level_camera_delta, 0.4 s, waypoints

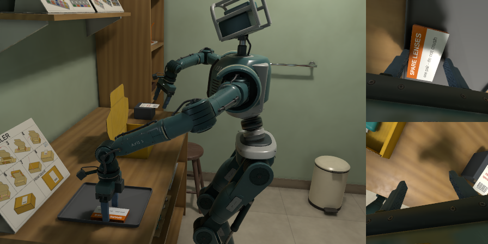R -114 481 1657, -36 93 5, -57 -26 78, 86. L -222 624 875, -1 100 -1, 15 1 99, 71. Base. Camera 649, 1 34 94, 100 -2 0

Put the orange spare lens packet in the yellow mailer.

R499500499500500500500 L499502500491500500499 B500500500
